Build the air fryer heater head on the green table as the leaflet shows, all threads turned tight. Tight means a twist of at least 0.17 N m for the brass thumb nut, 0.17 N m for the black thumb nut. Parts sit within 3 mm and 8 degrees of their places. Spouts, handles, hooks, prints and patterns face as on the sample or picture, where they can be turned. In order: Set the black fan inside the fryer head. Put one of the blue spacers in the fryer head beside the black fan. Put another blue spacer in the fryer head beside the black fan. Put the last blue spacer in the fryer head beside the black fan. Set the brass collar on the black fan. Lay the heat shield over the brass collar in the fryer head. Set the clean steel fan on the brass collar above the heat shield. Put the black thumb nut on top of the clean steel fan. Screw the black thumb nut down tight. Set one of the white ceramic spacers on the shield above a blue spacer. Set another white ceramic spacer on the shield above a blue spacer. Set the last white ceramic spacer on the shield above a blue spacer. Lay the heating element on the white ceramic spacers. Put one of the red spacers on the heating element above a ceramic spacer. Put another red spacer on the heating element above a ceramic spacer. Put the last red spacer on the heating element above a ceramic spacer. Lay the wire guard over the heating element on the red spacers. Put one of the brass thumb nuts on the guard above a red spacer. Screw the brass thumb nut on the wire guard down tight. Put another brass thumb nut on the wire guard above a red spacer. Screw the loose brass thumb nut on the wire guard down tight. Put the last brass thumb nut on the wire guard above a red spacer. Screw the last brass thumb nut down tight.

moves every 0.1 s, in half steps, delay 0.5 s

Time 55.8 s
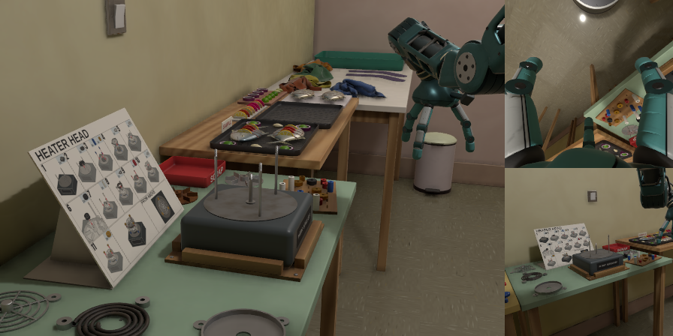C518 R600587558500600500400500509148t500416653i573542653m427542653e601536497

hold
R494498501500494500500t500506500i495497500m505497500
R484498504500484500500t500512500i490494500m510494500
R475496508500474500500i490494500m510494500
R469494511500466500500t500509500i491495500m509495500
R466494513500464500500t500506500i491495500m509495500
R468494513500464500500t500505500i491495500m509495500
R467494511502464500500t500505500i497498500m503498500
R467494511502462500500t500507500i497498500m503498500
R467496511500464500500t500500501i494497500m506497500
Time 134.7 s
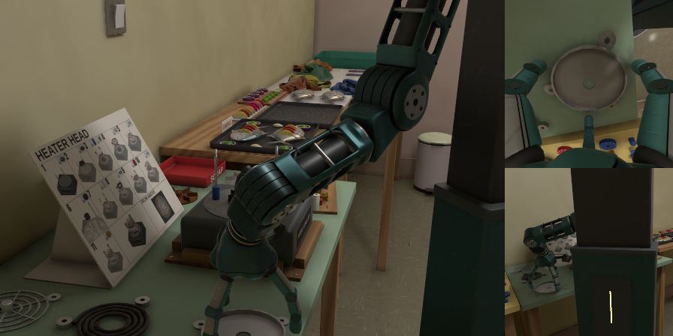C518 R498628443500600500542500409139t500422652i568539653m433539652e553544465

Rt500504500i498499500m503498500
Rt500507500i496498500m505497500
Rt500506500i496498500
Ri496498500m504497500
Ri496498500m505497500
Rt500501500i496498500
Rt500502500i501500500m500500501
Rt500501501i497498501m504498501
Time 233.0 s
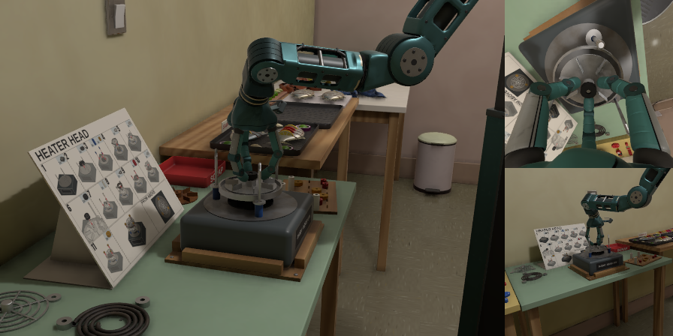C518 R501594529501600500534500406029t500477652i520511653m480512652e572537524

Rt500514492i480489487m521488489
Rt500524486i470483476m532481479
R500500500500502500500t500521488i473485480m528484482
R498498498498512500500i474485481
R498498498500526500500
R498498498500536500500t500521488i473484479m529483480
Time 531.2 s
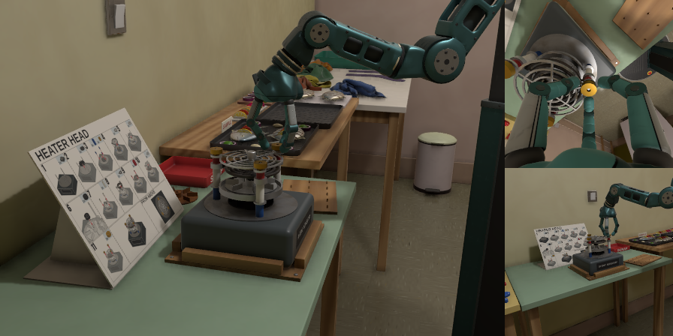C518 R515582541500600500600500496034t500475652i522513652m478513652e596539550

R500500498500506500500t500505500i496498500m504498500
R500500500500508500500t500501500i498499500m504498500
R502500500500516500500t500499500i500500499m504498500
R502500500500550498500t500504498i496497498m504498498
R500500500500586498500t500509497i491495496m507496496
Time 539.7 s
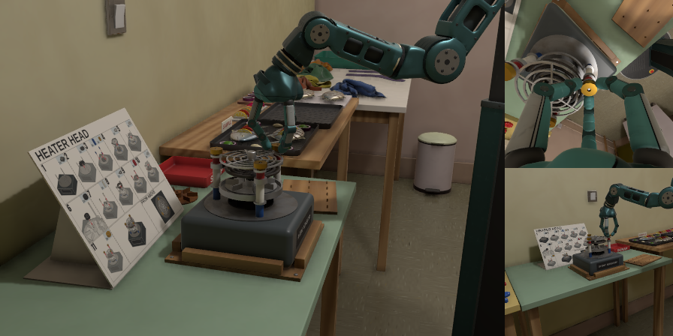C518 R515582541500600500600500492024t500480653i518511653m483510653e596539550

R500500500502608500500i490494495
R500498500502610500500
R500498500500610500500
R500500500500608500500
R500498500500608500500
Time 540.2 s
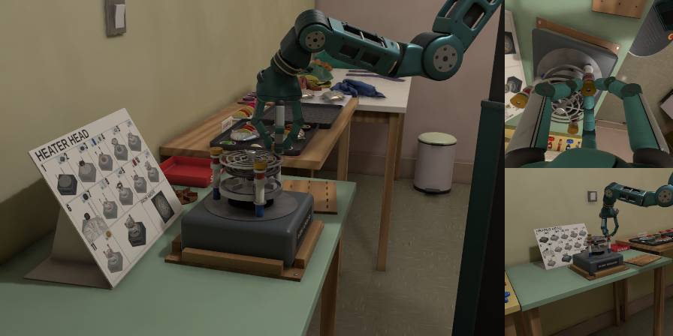C518 R515583541501600499582499442020t500481652i516509652m484509652e592537546

R502498500500602498500
R502498502502564498500
R502498502502524498500
R502498502500504500500
hold
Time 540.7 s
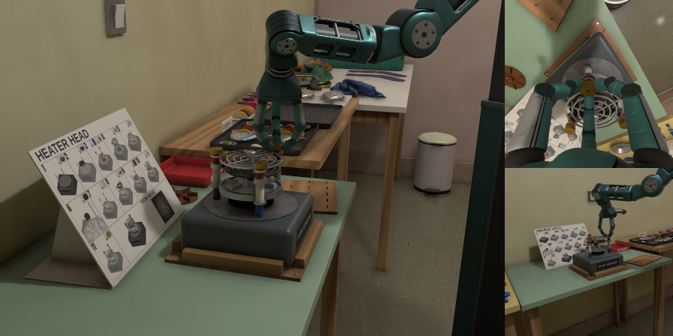C518 R515583541500600499496499400020t500481652i516509652m485509652e578524540

hold
R502498500500498500500t500507497i492495496m509494495
R502498500500494500500t500502499i497498499m503498499
R502498500500484500500t500499500i501500500m499500500
R502500500500468500500t500499500i501501500m499501500
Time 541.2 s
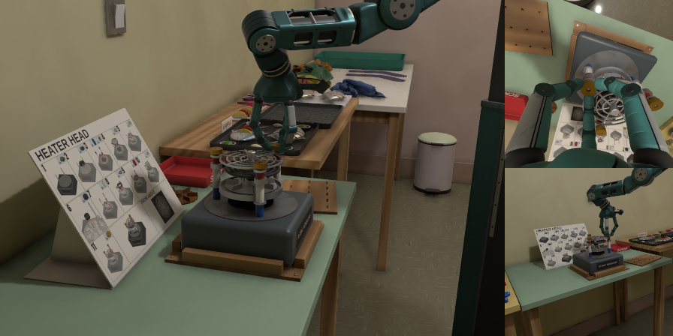C518 R515583541501600500450501414020t500481652i516509652m485509653e569512540

R502500500498440500500t500498500i502501500m499501500
R502500500498412500500t500498500m498501500
R502500500500396502500t500496500i504502500m495503500
R500500500500394502500t500496500i503502500
R500500500500394500500t500498500
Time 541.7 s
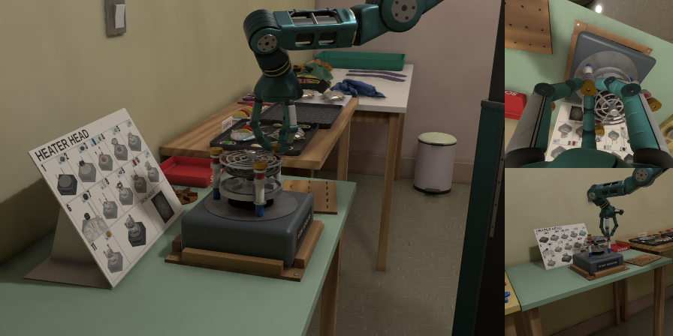C518 R515583541501600500454500411022t500480652i517510652m484509653e570514540

R500500502500394500500
R502500502500394502500
R502500502500394502500
R502500502500394500500m500500499
R500500502500402500500
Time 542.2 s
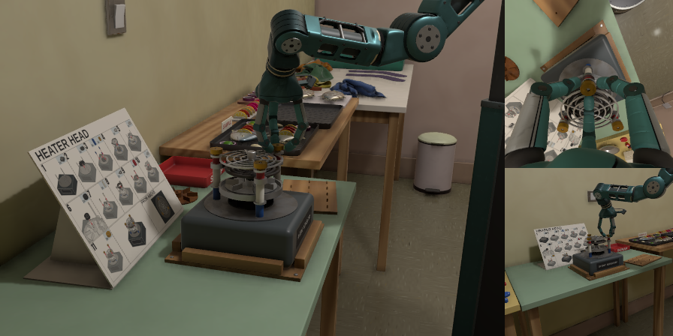C518 R515583541500600499519499402029t500476653i520511652m480511653e583529541

R498500500500438502500
hold
R500500500500496500500
hold
hold
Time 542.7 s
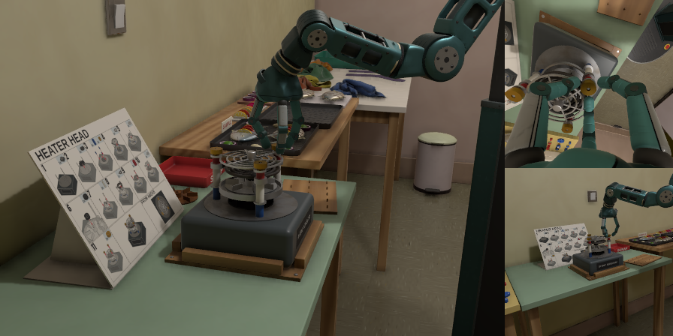C518 R515583541501600500595499469033t500475653i521512652m478513653e595538548

R500500500500504500500t500503500i498499500m502499500
Rt500505500i496498500m504498500
R500500500500506498500t500505500
R502500500500506498500t500505500i496498500m504498500
R502500500500508500500t500506500i496498500m504498500
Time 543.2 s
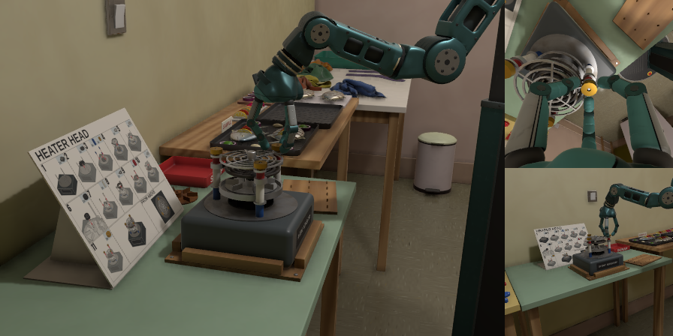C518 R515582541500600500600500496033t500475653i521512652m478513652e596539550

R502502500500516500500t500500499i496497500m504498500
R502502500500550500500t500500499i500500499m504498500
R502502500500586500500t500505498i496498498m503498499
R502502498500606500500t500510497i492495496m507496496
R500500498500608500500t500514495i488493494m511494494
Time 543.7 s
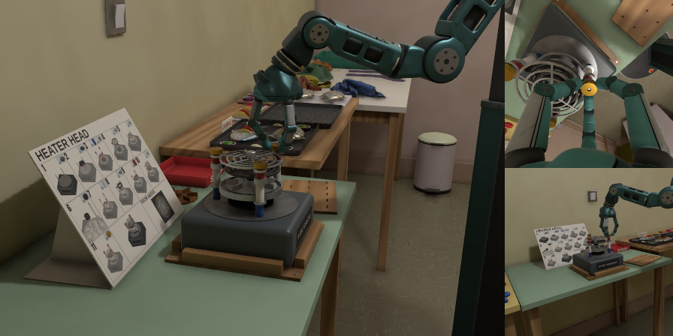C518 R515582541501600500600499492025t500480653i518510653m481511652e595539550

R500500498502608500500i488493494m511493494
R500500498502608498500i488493494
R500500498500610498500
R500500498500610500500m512493494
R500500498500608500500
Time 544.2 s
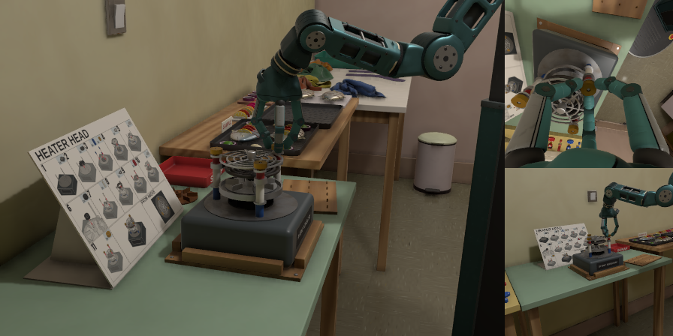C518 R515583541500600499581499442021t500480653i516509652m484509652e592537546

R500498498500600500500
R500498500500566498500
hold
R500498500500504500500t500510496i491494496m510494495
Rt500508497i492495497m508495496
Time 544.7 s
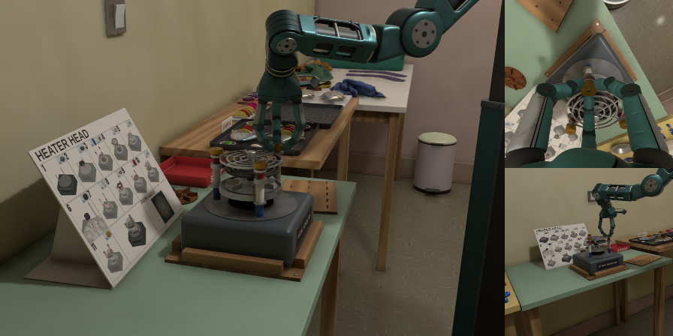C518 R515583541500600500496500400020t500482653i516509652m484509652e578524540

Rt500506498i494496498m506496497
R500500500500498500500t500502499i498499499m502498499
R500502500500494500500t500500499i500500499m500500499
R500502500500484500500t500499500i501501500m499500500
R500502500500470500500t500499500i501501500m498501500
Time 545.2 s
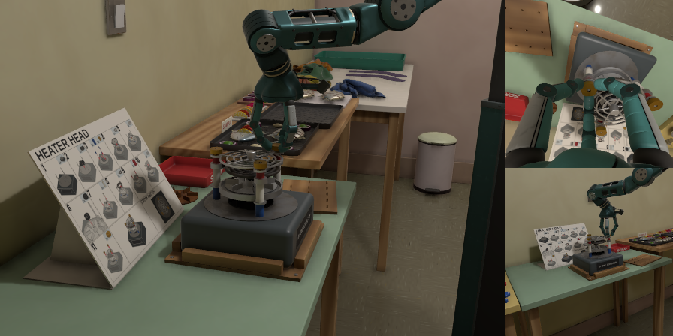C518 R515583541501600500449500414020t500482653i516509652m484509652e569513540

R500500498500440500500t500498500i502501500m498501500
R500500498498410500500t500494499i505503499m495503500
R500500500498396500500t500494499i504502500m497502500
R502500502500394502500t500496499
R502500500500394502500t500499500
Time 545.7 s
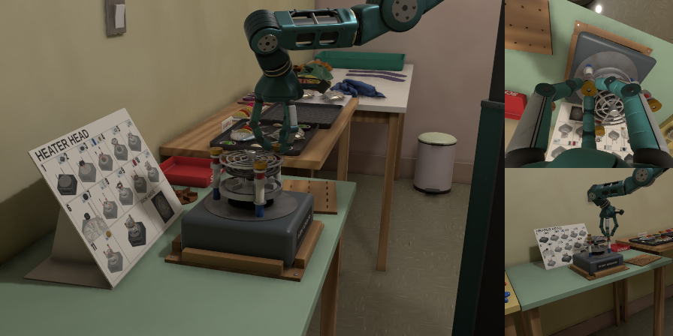C518 R515583541500600500454500411023t500480653i517510652m483510652e570514540

R502500500500394500500t500501500
R500500502500394500500
R500502502500396502500
R502502502500394502500
R500500502500402500500
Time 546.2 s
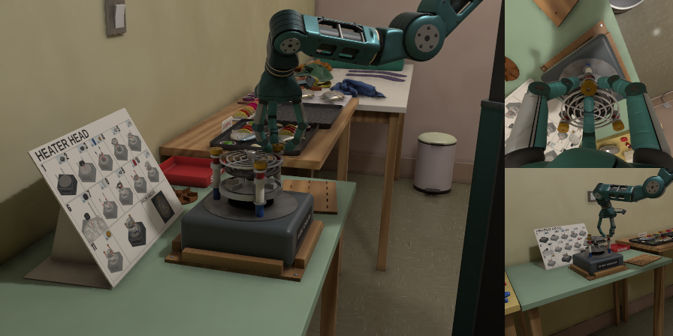C518 R515583541500600499528499404034t500474652i521512652m479512652e583529541

R498498502500436502500
hold
hold
hold
R502500498500502498500t500502500i497499500m502499500
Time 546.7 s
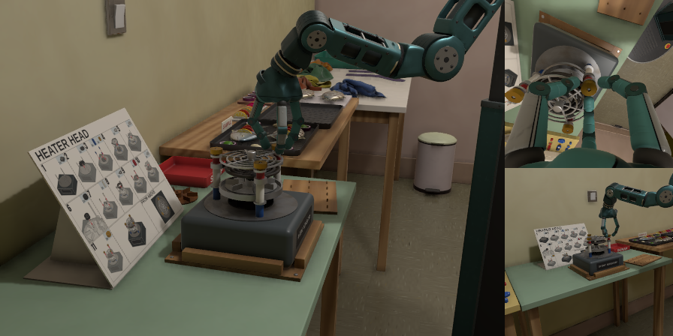C518 R515583541501600500595499469033t500475652i522512653m479512652e595538548

R502498500500504498500t500504500i496497500m504498500
R500498500500506500500t500504500
R500500500500506500500t500504500i495497500m504498500
R500500500500508500500t500504500i495497500m504498500
R500500500500518500500t500504500i495497500m504498500
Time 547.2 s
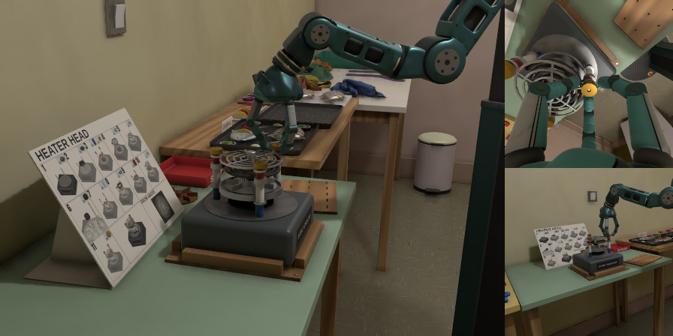C518 R515583541500600500600500496033t500475652i522512653m479512652e596540550

R502500500500554500500t500501500i498499499m502499499
R502502500500592498500t500504498i493496496m506496497
R500502498502614498500t500508496i489494494m511494494
R500500498502618500500t500510495i488493493m513493493
R500500498502618500500
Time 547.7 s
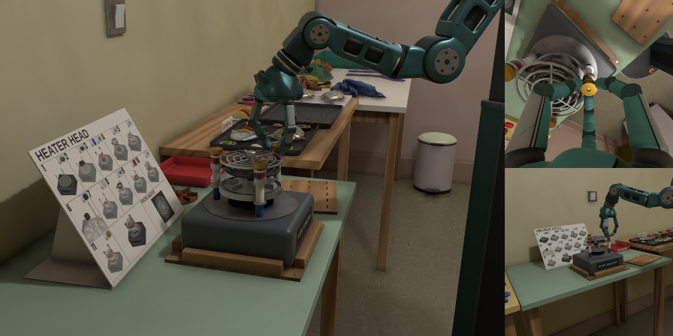C518 R515582541500600500600500491023t500480652i517510653m482510653e596539550

R500500500500618500500
R500498500500618500500m511493494
R500498500502616500500
R500498500502608500500
R500498500500598500500
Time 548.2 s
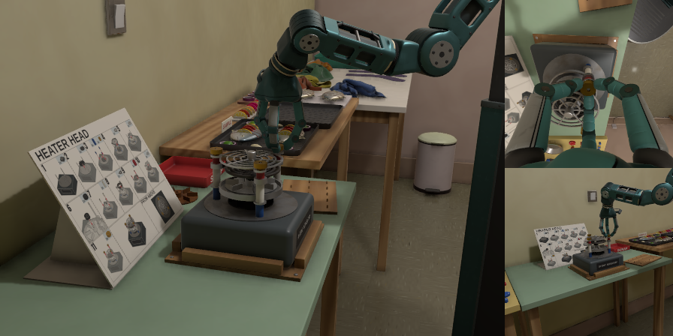C518 R515583541501600500564499423020t500481652i515509652m484509652e589534544

R500498502500574500500
R502498502500538498500
R502498500500512498500
R502498500500502500500
hold
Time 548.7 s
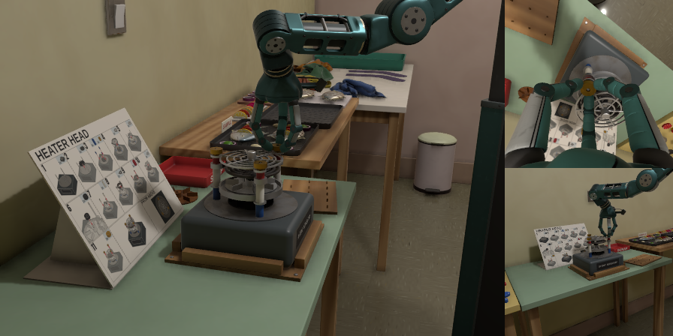C518 R515583541500600500466500406020t500481652i515509652m484509652e572517540

hold
hold
R502500500500496500500t500505498i494496497m506496497
R502500500500492500500t500501500i499500500m501500500
R502500500500484500500t500499500i501500500m499500500
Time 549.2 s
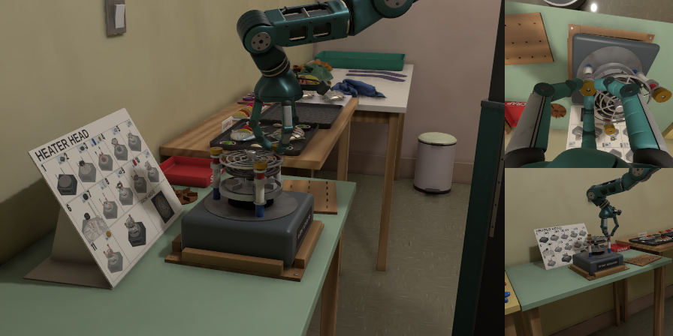C518 R515583541501600500436500424020t500481652i515509652m484509652e565507541

R502500500500470500500t500498500i501501500m499501500
R500502500500436500500t500498500i502501500m498501500
R500502500500404500500t500497500i502501500
R502500500500388500500t500497500i503502500m498501500
R502498500500386500500i502501499
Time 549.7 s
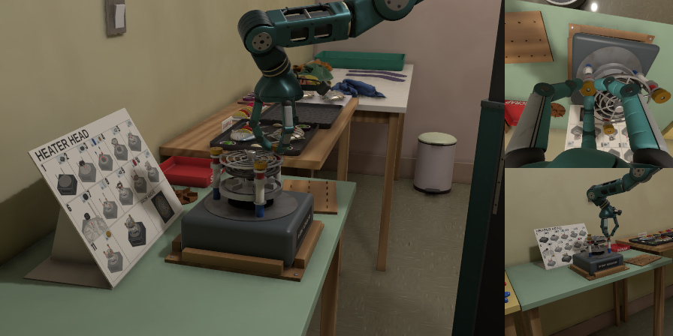C518 R515583541500600500438500422021t500480652i516509652m483510652e566508541

R502498502500386502500i503502500m498501500
R502500502500384502500
R500502502500384500500
R500500502500386500500
R500500500498386500500t500499500
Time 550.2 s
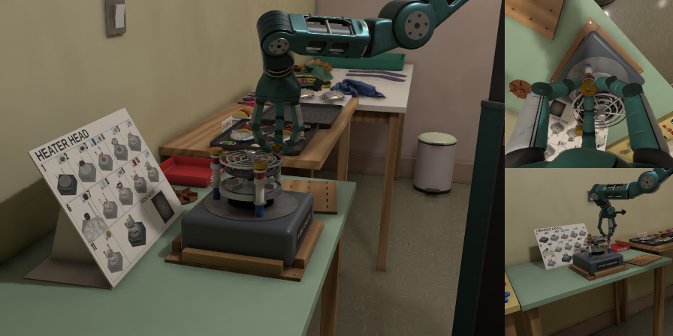C518 R515583541501600499497499400028t500477652i519511653m481511652e578523540

R500500502498392502500
R498498502500432502500
R500500502500474502500
R500500500
hold
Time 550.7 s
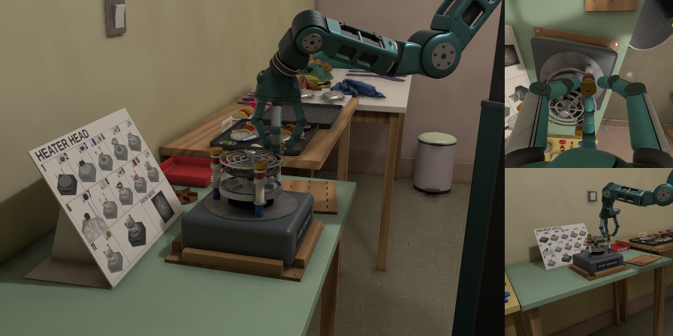C518 R515583541501600500579499439032t500476652i521512652m479512652e593537546

Rt500502500i497499500m502499500
R500500500500502498500t500505500i496497500m504498500
R500500500500504498500
R500500500500506500500t500505500i495497500m504497500
R502500498500506500500t500505500i495497500m504497500
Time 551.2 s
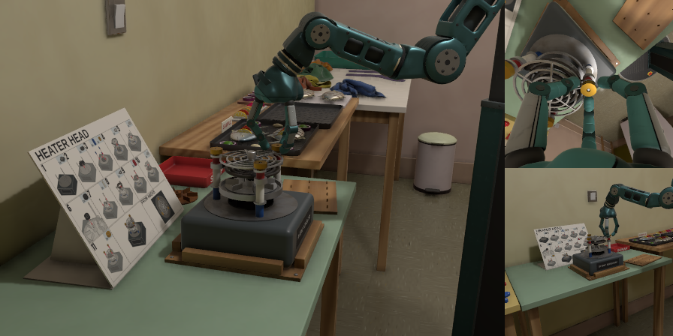C518 R515583541500600500600500496033t500475652i521512653m479512652e596540550

R502500498500508500500t500499500i498499500m505497500
R502500500500516500500t500503499i496498498m504498498
R502502500500552500500t500507497i491495495m508496496
R500502500502590498500t500510496i489493494m510494494
R500500498502608498500t500508496i491495495m508495495
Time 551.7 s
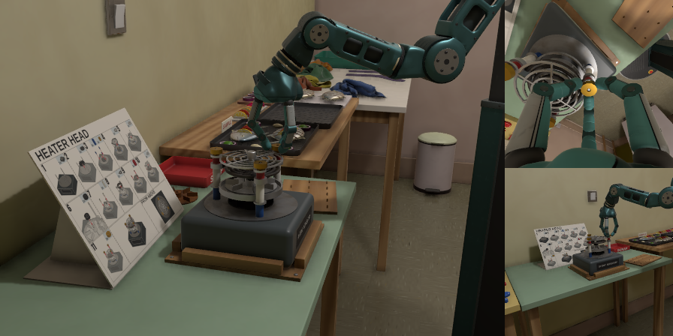C518 R515583541500600500600499494025t500479652i518510653m482510652e596539550

R500500498502612500500t500508496i490494495m510494495
R502500498502612500500t500509496i489493494m511494494
R500498498502612500500i488493494m511493494
R500498498500612500500
R500498498500614500500
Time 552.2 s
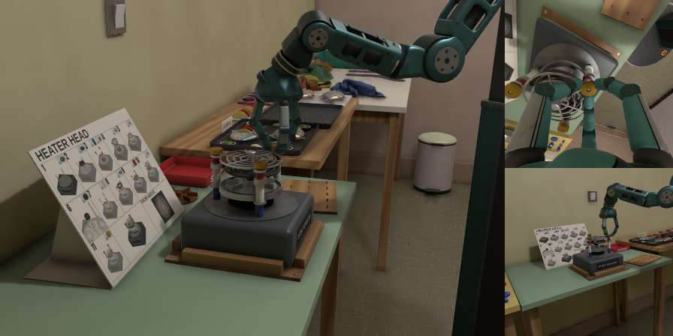C518 R515583541501600499591499458021t500480653i516509652m484509653e594538547

R500498498500614498500i489493494
R500498500500606498500
R500498500502566498500
R500498500500526500500
R500498500500504500500t500508497i491494495m509494495
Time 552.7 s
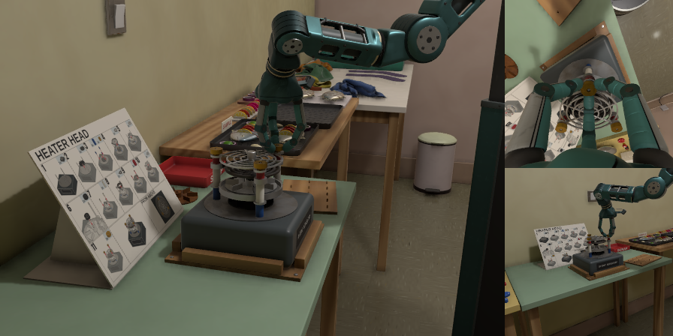C518 R515583541500600500522500403020t500481652i516509652m484509652e581527541

Rt500506497i493495496m507495496
Ri493495496m507495496
Rt500505498i494496497m506496497
R500498500500498500500t500502499i498499499m502499499
R502498500500494500500t500499500i501500500m499500500
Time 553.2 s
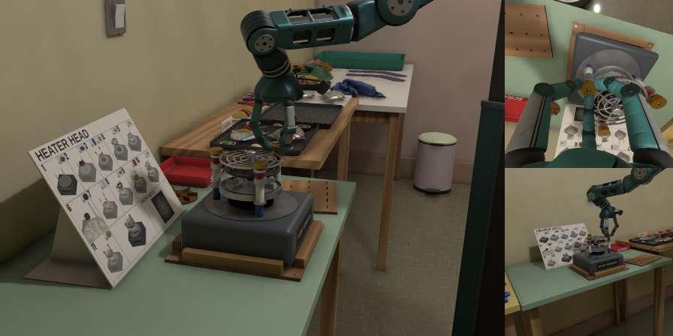C518 R515583541501600500444500417020t500481652i516509652m484509652e568511540

R502498500500484500500t500499500m499501500
R500500500500470500500t500498500i501501500m499501500
R500500498498438500500t500498500i502501500m498501500
R502500498498408500500t500497500i503502500m497502500
R502500500500394502500i504502500
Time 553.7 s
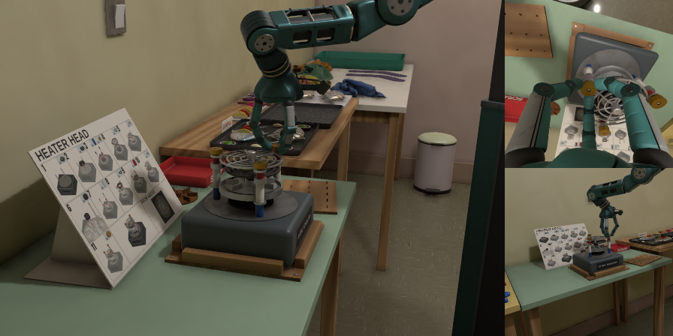C518 R515583541501600500445500417021t500480652i516509652m484509652e567510540

R502500502500392502500t500498500
R502500502500392500500
R502500502500392500500m499501500
R500500500500390502500
R500500500500390502500
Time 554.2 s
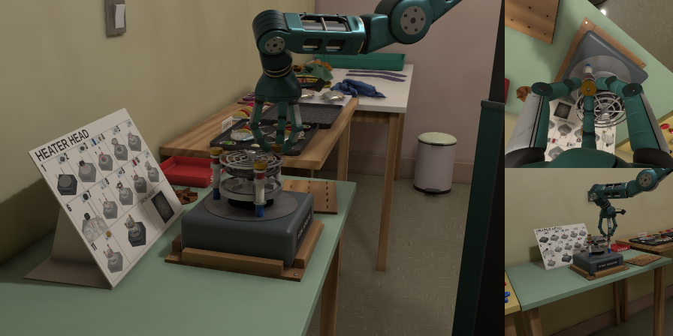C518 R515583541501600499485499401027t500477652i519511652m481511652e575521540

R500500502500392500500
R500500502500398500500
R500500502500434502500
hold
R500500500
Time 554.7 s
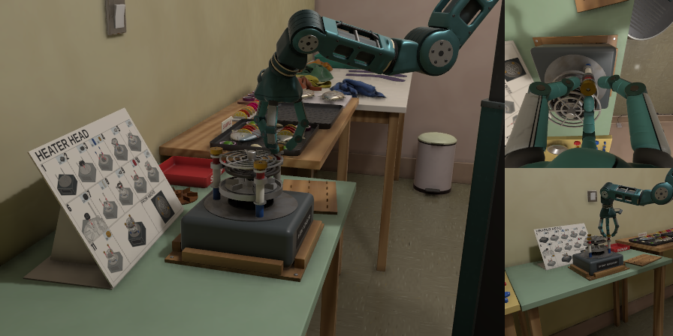C518 R515583541501600500575499434033t500475652i522512653m479512652e591536545

hold
hold
hold
R500500500500502500500t500504500i496497500m504498500
R500500500500504500500
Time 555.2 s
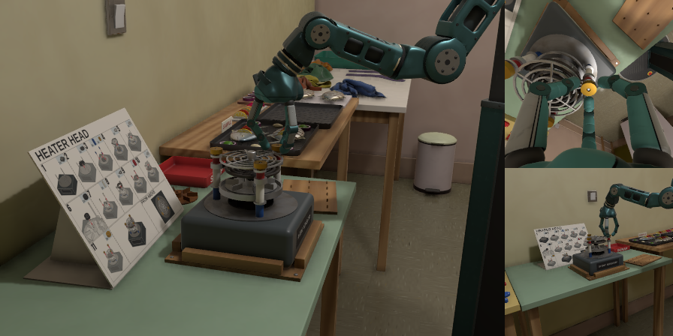C518 R515583541500600500600500496033t500475652i522512653m478513652e596540550

R500500500500506500500t500504500i496497500m504498500
R500500500500506500500t500504500i495497500m504497500
R500500500500508500500t500504500i498499500m504498500
R502500500500516500500t500504500i500500499m504497500
R502502500500546498500t500506497i490494495m508495496
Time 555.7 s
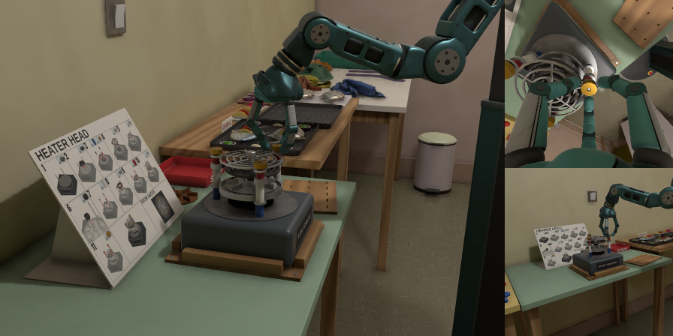C518 R515583541500600500600500495032t500476652i521512653m479512652e596539550

R502502500500578498500t500517491i476486486m522487486
R500502500500594500500t500523486i471483480m528484479
R500500500502598500500t500526485i470482478m530483477
R500498500502598500500t500528483i467481474m532481474
R500498500500598500500t500531480i465480470m535480470
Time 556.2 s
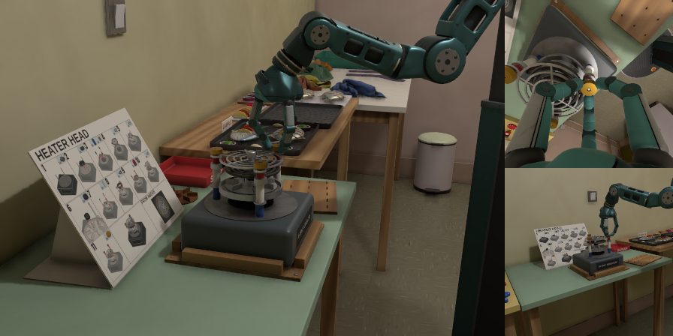C518 R515583541500600500599500487023t500481653i518510653m483510653e596539549

R500498500500598500500t500528482i467481474m533481473
R500498500500598500500t500523487i474484482m526484481
R500498500500598500500t500522488i475485483m525485482
R500498500500596500500i475485483m525485482
R500498502500582498500i475485483m525485482
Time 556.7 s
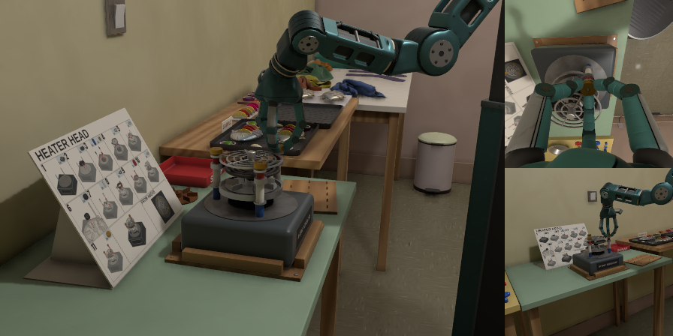C518 R515583541501600500560500420018t500482652i515508651m485509652e588534543

R500498502500564498500t500525485i472483479m529483478
R502498502500552500500t500528483i468481475m532481474
R502498502500542500500t500531480i466479471m534479470
R502498502500526500500i466479471m534479470
Ri466479471m534479470
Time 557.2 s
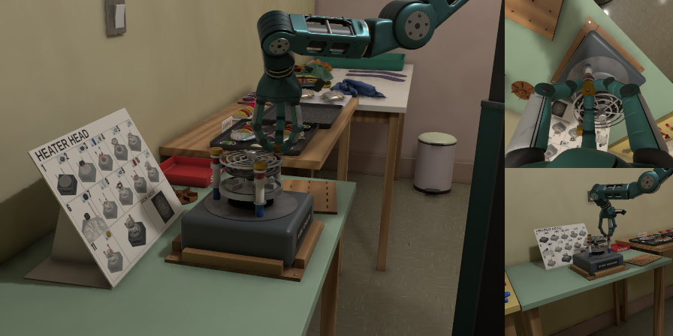C518 R515583541500600500476500403018t500482652i515508651m485509652e574520540

Ri466479472m534479471
hold
Rt500524486i473483480m527483480
Rt500508496i490494495m510494495
Rt500499500i501500500m499500500
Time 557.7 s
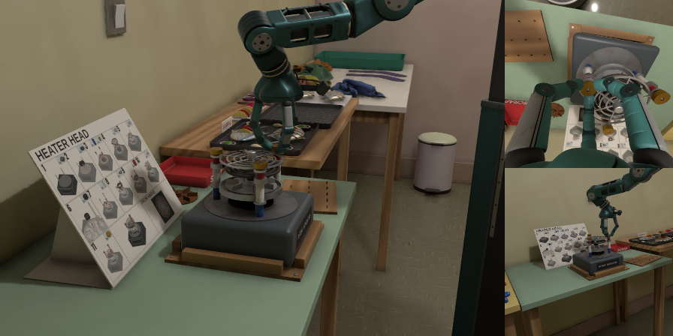C518 R515583541500600500437500422018t500482652i515508651m485508651e566508541

Rt500499500
Rt500498500i501501500m499500500
Ri501501499m499500499
Rt500496499i503502499m498501499
Rt500498500
Ri502501500
hold
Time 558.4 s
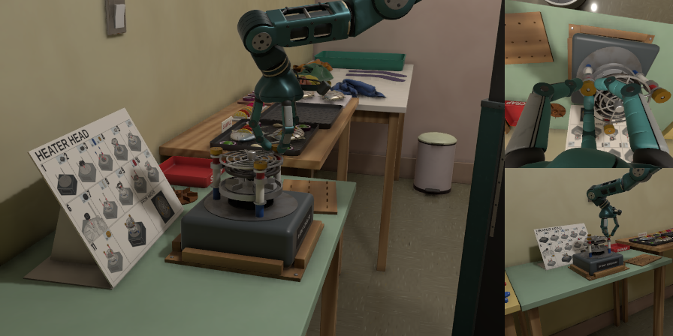C518 R515583541500600500436500423023t500480652i517510652m483510652e566508541

R500500498500496500500t500499501i501501501m499501501
R500500498500482500500i502501501m498501501
R500500498500464500500
R500500498500432500500t500499500
R500500500500404500500
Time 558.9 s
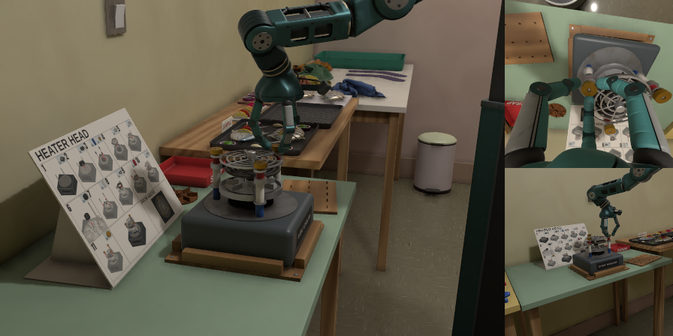C518 R515583541500600500436500423028t500477652i519511651m481511652e566508541

R502500502500390500500
R502500500500386500500
R502500500500386502500
R502500502500386502500
R502500502498386500500
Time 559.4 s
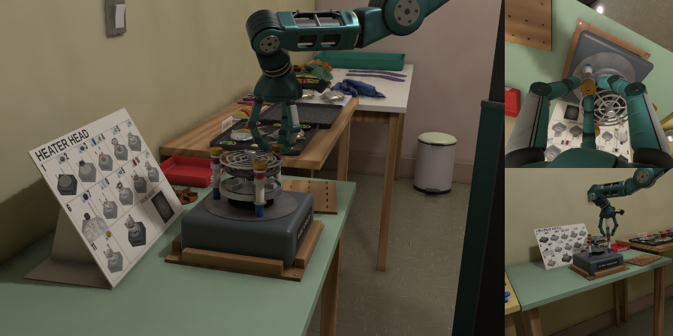C518 R514583541501600500468500405032t500476653i521512652m479512652e571515540

R500500502498386500500
R500500502500388500500
R500500502500396502500
R498498500500432502500
hold
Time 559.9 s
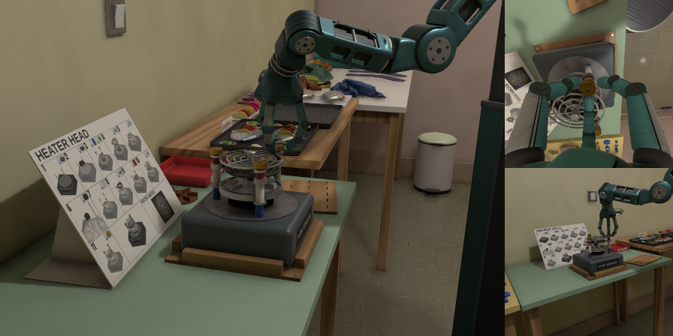C518 R515583541501600500565500424032t500475653i521512652m479512652e588533543

R500500500500496500500
hold
Rt500503500i498499500m502499500
R500500500500502500500t500505500i496498500m504498500
R500500500500504500500t500505500
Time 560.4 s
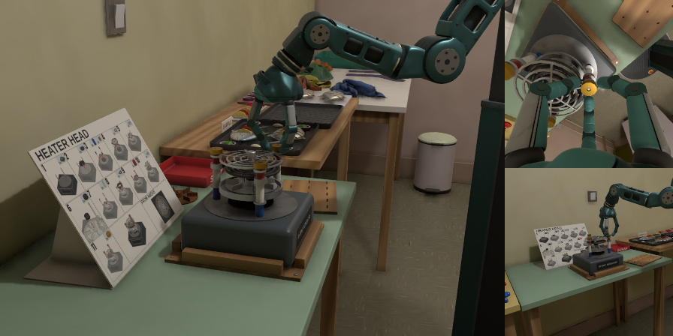C518 R515583541500600500600500496032t500475653i521512652m479512652e596539550

R500500500500506500500t500505500i496498500m504498500
R502500500500506500500t500505500i496498500m504498500
R502500500500508500500t500501500i496498500m501500500
R502502500500516500500t500507497i492496496m508495496
R502502500500550498500t500519490i478487486m523487486
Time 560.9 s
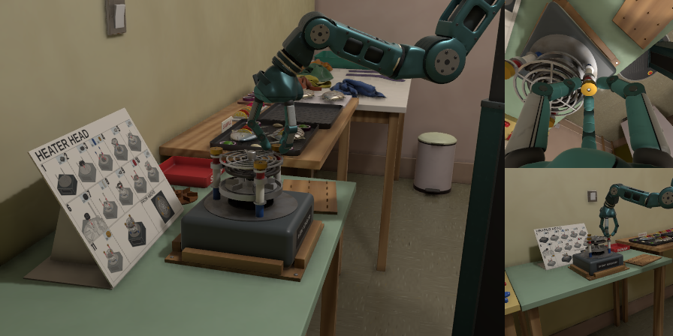C518 R515583541500600500600500495027t500479653i519511652m481511652e596539550

R502502500500584498500t500524486i472484480m528484480
R502500500500602500500t500527484i470483478m530483478
R502498498500608500500t500528483i468481475m533481474
R501498496502610500500t500530480i466480471m536479469
R499498496502606500500
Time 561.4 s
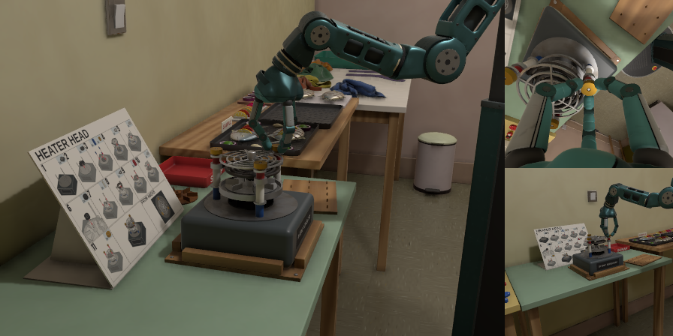C518 R515583541500600500599500483021t500481653i516509652m484509652e596539549

R499498496502588500500t500530481
R498498498502570500500i467481472m536479470
R498498498500556500500
R498498500500546500500
R498498500500530500500
